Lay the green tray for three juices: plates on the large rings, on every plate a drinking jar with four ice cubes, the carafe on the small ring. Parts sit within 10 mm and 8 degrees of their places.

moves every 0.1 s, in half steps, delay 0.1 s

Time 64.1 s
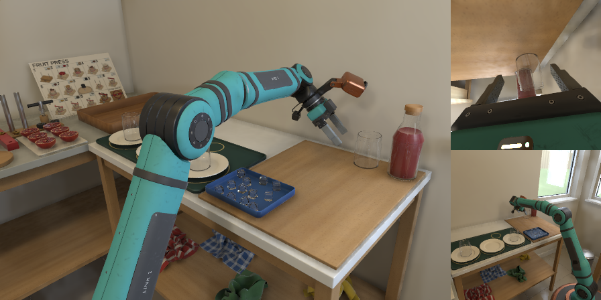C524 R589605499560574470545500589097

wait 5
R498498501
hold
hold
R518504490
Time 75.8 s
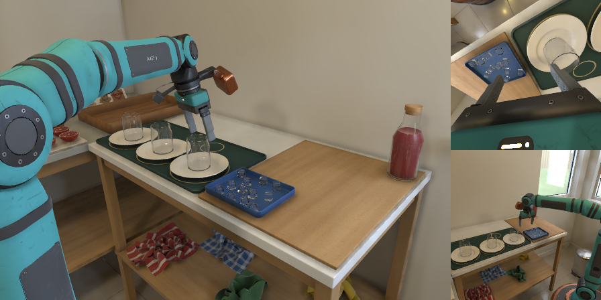C524 R482588470518598505444506583096

R589496393491474524500
R579498402492476520500
R562498425492482515500
R543498446495486510500
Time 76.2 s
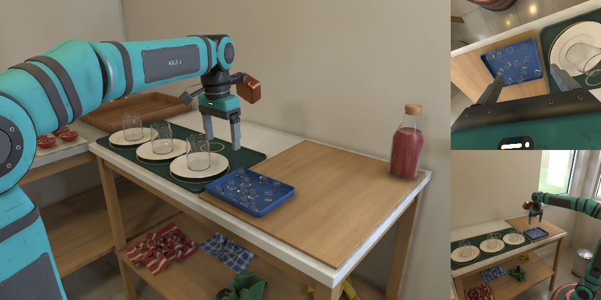C524 R496588454504600502433501574096

R525498467
R515498480499496503500
hold
hold
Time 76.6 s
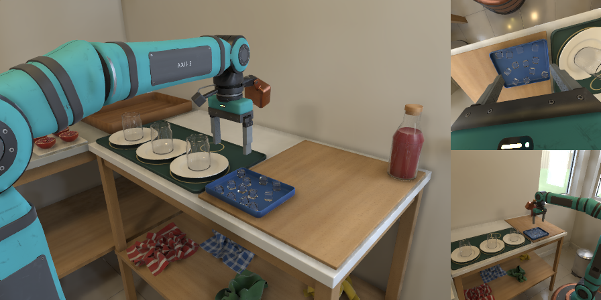C524 R501588448500600500429500571096

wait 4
R497498499
R496498499
hold
hold
hold
